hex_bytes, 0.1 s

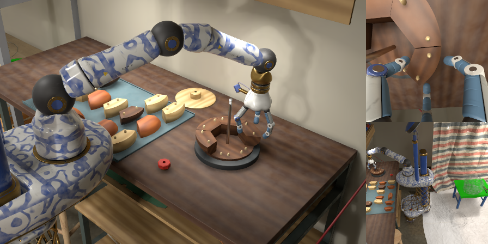R 248 841 1269, -2 100 2, 97 2 23, 79, tips 0 -48 147, 41 23 147, -41 23 147. Base. Camera 918, 1 54 84, 100 -1 0

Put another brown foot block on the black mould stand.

8177FA73880080080070B800800800800800800800800800800800800
